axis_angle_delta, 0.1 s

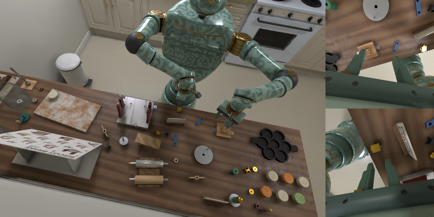R 381 23 129, 1 -1 -100, 100 -2 1, 25. L 494 252 246, -1 0 -100, -43 -90 1, 60. Base. Camera 953 28 1014, -48 -8 -87, -30 95 8

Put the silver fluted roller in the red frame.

right position: -0.3 0.1 -0.2; rotation: -0.02 -0.23 0.97 7.1; gripper: 4.6
left position: 0.0 0.0 0.0; rotation: 0.23 -0.16 0.96 0.1
